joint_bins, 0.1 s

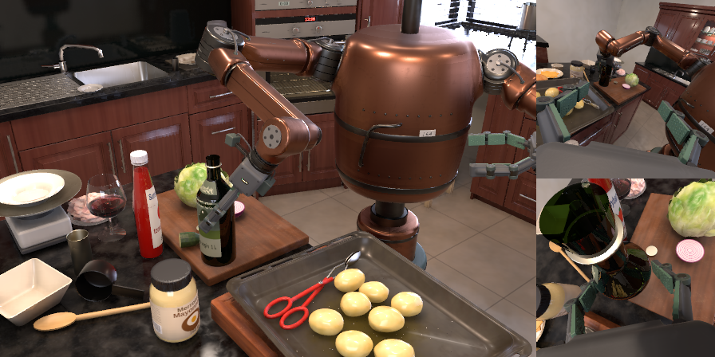R joints 95 65 -100 102 85 -102 -28, 583 -442 151, -11 -59 -80, -98 18 0, 106. L joints 43 52 -12 104 134 -72 132, 530 96 311, -15 -98 -16, -99 15 3, 138. Torso joints 459. Camera 1575 -157 766, -88 -15 -46, -16 99 -1

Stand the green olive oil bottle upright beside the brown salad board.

131 127 130 128 131 124 128 196 128 128 128 128 128 128 128 255 128
